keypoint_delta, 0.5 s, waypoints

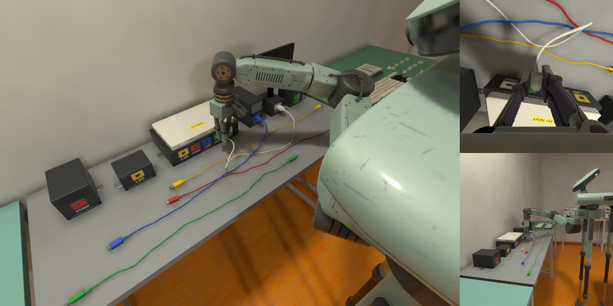R -47 503 655, -6 100 5, -65 0 -76, 20. Base. Camera 591, -4 67 74, 100 6 0

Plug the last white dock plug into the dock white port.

R538531537495500485515500521 B500500500
